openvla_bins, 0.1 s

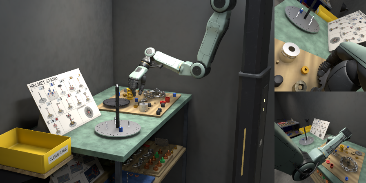R 0 10 2446, -7 97 23, -66 13 -74, 16, tips 19 32 149, 20 81 150, 8 52 89, -13 49 80. Camera 763, 0 -96 -27

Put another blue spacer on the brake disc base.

127 128 144 129 122 123 35 128 128 128 128 128 128 128 128 128 128 128 128
